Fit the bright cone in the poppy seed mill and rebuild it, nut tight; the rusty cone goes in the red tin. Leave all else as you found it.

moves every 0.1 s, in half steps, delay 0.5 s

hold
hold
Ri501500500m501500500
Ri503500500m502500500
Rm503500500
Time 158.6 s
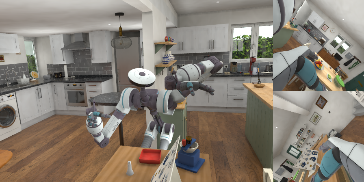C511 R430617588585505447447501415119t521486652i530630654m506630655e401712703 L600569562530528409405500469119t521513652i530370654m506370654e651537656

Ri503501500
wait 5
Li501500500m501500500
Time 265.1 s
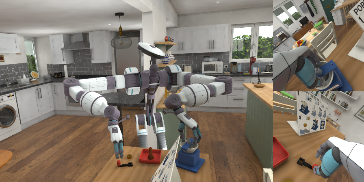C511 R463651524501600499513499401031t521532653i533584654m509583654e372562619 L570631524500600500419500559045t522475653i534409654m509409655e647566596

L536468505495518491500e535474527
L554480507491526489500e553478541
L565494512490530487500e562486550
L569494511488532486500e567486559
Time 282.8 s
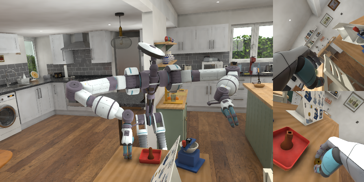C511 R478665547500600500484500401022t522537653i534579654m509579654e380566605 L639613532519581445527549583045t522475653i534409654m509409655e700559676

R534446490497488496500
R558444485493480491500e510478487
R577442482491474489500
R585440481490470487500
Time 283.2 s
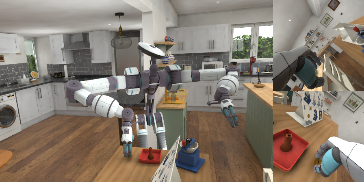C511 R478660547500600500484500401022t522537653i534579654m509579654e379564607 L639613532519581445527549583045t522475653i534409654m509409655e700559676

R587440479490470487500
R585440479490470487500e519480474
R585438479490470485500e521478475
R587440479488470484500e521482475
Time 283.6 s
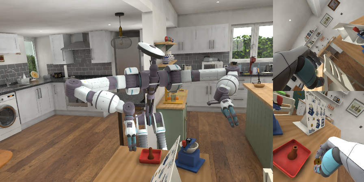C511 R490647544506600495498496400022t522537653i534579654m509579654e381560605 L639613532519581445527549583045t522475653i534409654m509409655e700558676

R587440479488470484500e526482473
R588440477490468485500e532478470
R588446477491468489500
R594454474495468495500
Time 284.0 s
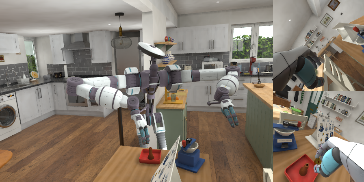C511 R512633539518598490522486403022t522537653i534579654m509579654e385556599 L639614532519582445527549583045t522475653i534409654m509409655e700559676

R600458473496468501500e574456441
R602474473498470512500e595436434
R600486473501472520500
R596492474503474525500
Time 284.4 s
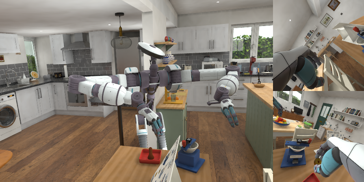C511 R531620534528595489542477412022t522537653i534579654m509579654e393551591 L638614532519582445527549583045t522475653i534409654m509409655e700559676

R588500477505478527500
R581506480503480527500
R571514483503482525500e611462466
R542526489502488514500e573488477
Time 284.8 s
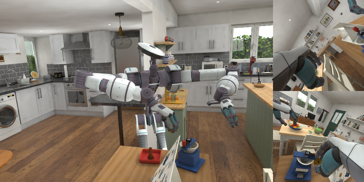C511 R551616529521597494561482423022t522537653i534579654m509579654e413538577 L638613532519582445527549583045t522475653i534409654m509409655e700559676

R515534496499496504500e528510487
R496528499
hold
hold
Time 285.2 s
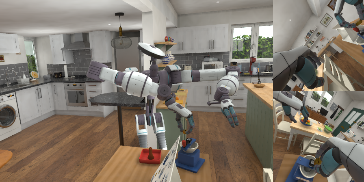C511 R568618525502600499575498433022t522537653i534579654m509579654e439527567 L639613532519582445527549583045t522475653i534409654m509409655e700559676

hold
hold
hold
hold
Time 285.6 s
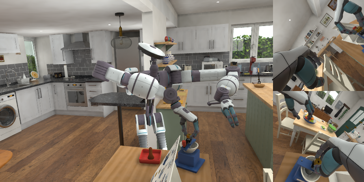C511 R569622524500600499576499435022t522537653i534579654m509579654e443529566 L638613532519581445527549583045t522475653i534409654m509409655e700559676

R498502500
hold
hold
hold
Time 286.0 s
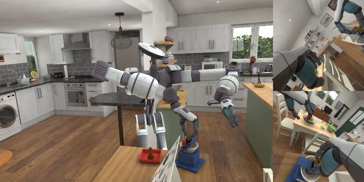C511 R570623525500600499576499435022t522537653i534579654m509579654e443529566 L639613532519581445527549583045t522475653i534409654m509409655e700559676

R502504500498500502500
R500508500498500504500
R500512502
R500510500
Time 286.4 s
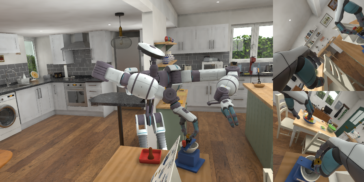C511 R569623524500600499576499435022t522537653i534579654m509579654e443529566 L639613532519581445527549583045t522475653i534409654m509409655e700559676

R500506500
hold
hold
hold
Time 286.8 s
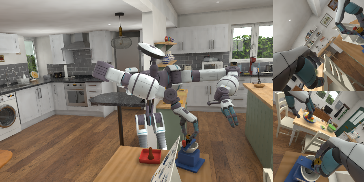C511 R569624524499600498576500435022t522537653i534579654m509579654e444529565 L639613532519581445527549583045t522475653i534409654m509409655e700559676

R500504500502504498500
R500504500502532498500e495540489 Le500498500
R500502500502562498500e507566481
R500502500500580498500m499493497
R502502500498594500500
R502502500498604502500
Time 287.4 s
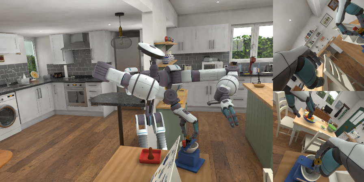C511 R569625525499600498576500434022t522537653i534579654m509579654e444530565 L639613532519581445527549583045t522475653i534409654m509409655e700559676

R502502498500608502500
R502502498500610502500e621486487
R500502498499612504500
R502502500499612504500e617496497
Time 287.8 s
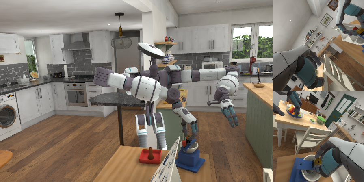C511 R569625525501600500537500407021t522537653i534579654m509579654e450538561 L638613532519581445527549583045t522475653i534409654m509409655e700558676

R500502500499612504500e613496502
R500502500499610504500e600502505
R500502500501610504500e586506507
R498502498502612502500e571502509
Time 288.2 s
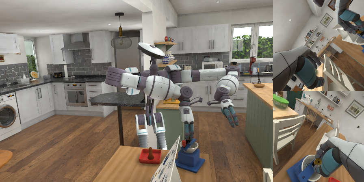C511 R570625525502600500459501409021t521537653i534579654m508578654e472538558 L639613532519581445527549583045t522475653i534409654m509409655e700558676

R498502498500612502500
R498502500500612502500e527536497
R498502500502612500500
R498502500502610498500
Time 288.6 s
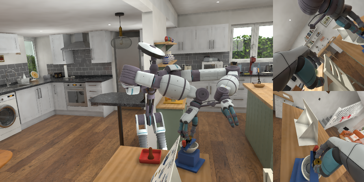C511 R570625525501600499405501469021t522537653i534579654m508578653e492538559 L639614532519582445527549583045t522475653i534409654m509409655e700558676

R498502500502610498500
R498502500502612498500e445518489
R498502500502612498500
R498502500500612498500
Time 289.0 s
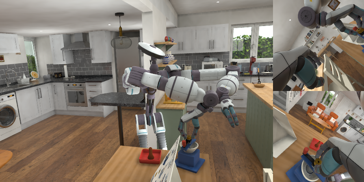C511 R570625525500600498414501550021t521537653i534578654m508578654e498543559 L639613532519581445527549583045t522475653i534409654m509409655e700558676

R498502500501612496500e386508495
R498502500501612494500
R498502500501612494500m501495499
R498502500501610494500
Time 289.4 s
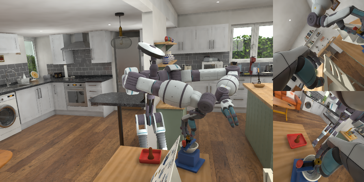C511 R570625524500600498479501598021t521537653i534578654m508578653e487547557 L639614532519581445527549583045t522475653i534409654m509409655e700558676

R498500500501606494500e404442528
R498500500501598494500
R500500500501564496500
R500500500499524496500
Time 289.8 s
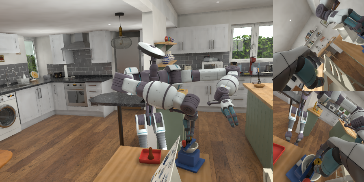C511 R569625524499600498558502581021t521537653i534578654m508578653e463545557 L638613532519581445527549583045t522475653i534409654m509409655e700558676

hold
hold
R500502500500500500500t501510497i499495499m500496498
Rt500504499i499498499m500498499
